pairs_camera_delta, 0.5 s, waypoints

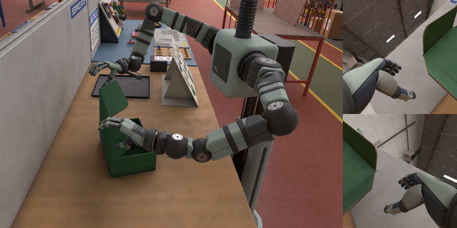R -295 -140 1238, -57 76 -30, -34 -55 -77, 65, tips 12 0 105, 18 78 105, 4 78 105, -10 79 102. L -177 64 901, -83 33 45, 49 81 32, 65, tips 12 0 105, 18 -78 105, 3 -78 105, -11 -78 102. Base. Camera 747, 7 -87 -49

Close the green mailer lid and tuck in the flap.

R: position x=-11 y=+14 z=-24 rotation rx=+1.0 ry=-0.9 rz=+0.7 thumb thumb_x=+0 thumb_y=+0 thumb_z=+0 index index_x=+0 index_y=+0 index_z=+0 middle middle_x=+0 middle_y=+0 middle_z=+0 ring ring_x=+0 ring_y=+0 ring_z=+0 | L: position x=-25 y=-7 z=+14 rotation rx=-1.2 ry=+0.2 rz=+0.3 grip=-1 thumb thumb_x=+0 thumb_y=-1 thumb_z=+0 index index_x=+0 index_y=+0 index_z=+0 middle middle_x=+0 middle_y=+0 middle_z=+0 ring ring_x=+0 ring_y=-1 ring_z=+0 | base forward=+0 left=+0 turn_left=+0.0
